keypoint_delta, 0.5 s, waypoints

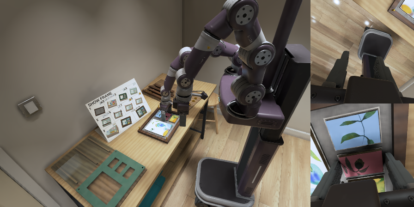R 10 842 957, 0 100 -1, 51 1 86, 85. L 82 550 588, -1 100 0, 18 0 98, 50. Base. Camera 870, -6 60 80, 100 9 0

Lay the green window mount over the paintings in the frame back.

R501453493513500493488500506 L500500500500500500500500500 B500500500
